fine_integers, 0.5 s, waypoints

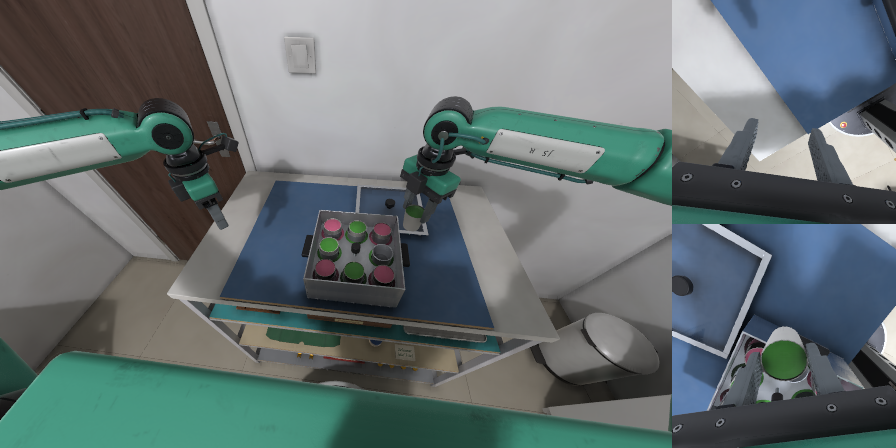R 543 -141 189, -1 0 -100, -79 -61 0, 48. L 469 326 194, 0 -1 -100, -71 -71 0, 56. Base. Camera 134 10 567, 67 7 -74, 11 -99 0
54256,-14052,18880,28196,-13788,-84,4777,46872,32606,19394,28952,-12036,77,5579,0,0,0

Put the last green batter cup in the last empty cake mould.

48735,-7480,17052,27865,-14528,-75,4369,46853,32654,19379,28956,-12037,76,5579,-12,15,3
